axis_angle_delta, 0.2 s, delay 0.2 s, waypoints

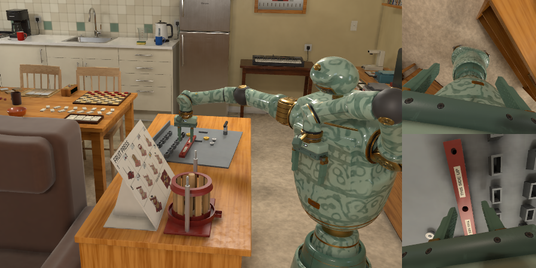R 278 -773 61, 0 -1 -100, 77 -63 1, 48. L 287 72 226, 0 0 -100, 0 -100 0, 110. Base. Camera 1256 973 832, -49 -80 -35, -86 52 2

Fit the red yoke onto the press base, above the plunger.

right position: -1.7 -0.1 -3.0; rotation: 0.01 -0.11 -0.99 3.5
left position: 0.0 0.0 0.0; rotation: -0.61 -0.79 -0.07 0.1
base: 0.0 0.1 0.0
